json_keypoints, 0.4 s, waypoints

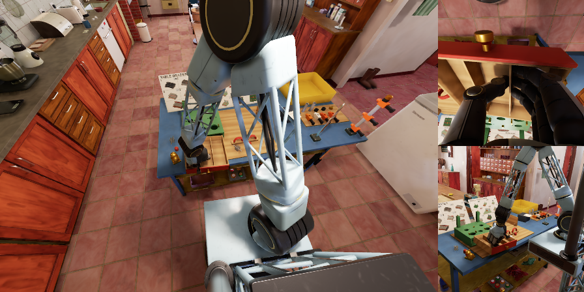R 455 246 100, 28 -5 -96, 2 100 -5, 0, tips 0 -12 176, 30 10 178, 0 10 178, -30 11 178. Base. Camera 12 194 861, 57 -8 -82, -14 -99 0
{"arm": {"points": [421.2, 251.4, 214.5, 455.1, 235.5, 100.0, 455.5, 255.5, 99.1], "thumb": [0.0, -11.5, 175.8], "index": [30.3, 10.2, 177.6], "middle": [0.0, 10.3, 177.9], "ring": [-30.3, 10.5, 177.6]}, "base": [0.0, 0.0, 0.000]}

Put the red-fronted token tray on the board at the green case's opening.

{"arm": {"points": [419.7, 251.1, 187.2, 453.8, 234.7, 72.9, 454.2, 254.6, 71.9], "thumb": [0.0, 9.6, 164.9], "index": [30.3, 0.3, 173.7], "middle": [0.0, -0.4, 173.7], "ring": [-30.3, 0.7, 173.3]}, "base": [-0.3, 0.0, 0.000]}
